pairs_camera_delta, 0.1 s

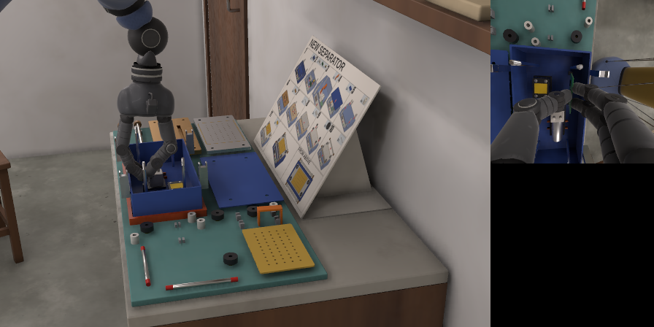R -204 12 1365, -7 96 27, -97 0 -23, 0, tips 0 -11 175, 15 8 177, -15 7 177. Base. Camera 650, -2 -91 -41

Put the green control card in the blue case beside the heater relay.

position x=+1 y=-1 z=+2 rotation rx=+0.5 ry=-0.1 rz=+0.2 thumb thumb_x=+0 thumb_y=+19 thumb_z=-10 index index_x=+0 index_y=-15 index_z=-7 middle middle_x=+0 middle_y=-18 middle_z=-9 | base forward=+0 left=+0 turn_left=+0.0
